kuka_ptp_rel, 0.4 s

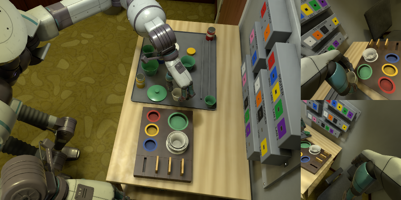R joints 44 104 19 127 -87 74 -138, 576 -395 321, 0 0 -100, 100 0 0, 119, tips 21 -14 152, 30 130 154, 6 130 155. L joints 124 49 -79 110 76 -66 28, 760 102 154, -1 0 -100, -81 58 1, 42, tips 22 -24 153, 33 -84 154, 9 -89 154. Torso joints 283. Base. Camera 727 -524 1060, -7 54 -84, 99 12 -1

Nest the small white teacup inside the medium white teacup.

R: PTP_REL {A1 0.01, A2 -0.06, A3 -0.04, A4 0.03, A5 -0.05, A6 0.02, A7 0.00}
L: PTP_REL {A1 0.76, A2 -10.72, A3 -1.61, A4 -3.37, A5 -4.43, A6 -1.36, A7 6.72}
L: GRIP(27.5)
